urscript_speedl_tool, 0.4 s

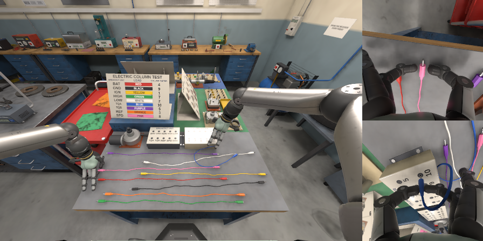R 202 591 474, -26 97 2, -26 -5 -96, 6, tips 0 -14 128, 23 78 145, 0 9 130, -23 78 145. L -462 686 293, 1 100 -9, -3 9 100, 18, tips 0 19 128, 23 -102 130, 0 -17 130, -23 -102 129. Base. Head 0 44. Camera 688, 0 70 72, 100 0 0

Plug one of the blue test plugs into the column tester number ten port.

speedl(in_tool([0.007, -0.003, 0.025, 0.00, 0.00, 0.00]), a=5) # right
rq_move(255) # right
set_thumb([0.000, 0.000, 0.003]) # right
set_index([0.000, 0.000, 0.000]) # right
set_middle([0.000, 0.000, 0.000]) # right
set_ring([0.000, 0.000, 0.000]) # right
speedl(in_tool([0.002, 0.000, 0.002, 0.00, 0.00, 0.00]), a=5) # left
rq_move(219) # left
set_thumb([0.000, -0.001, 0.002]) # left
set_index([0.000, 0.000, 0.000]) # left
set_middle([0.000, 0.000, 0.000]) # left
set_ring([0.000, 0.000, 0.000]) # left
set_base([0.000, 0.000, 0.000])
set_head([0.00, 0.00])
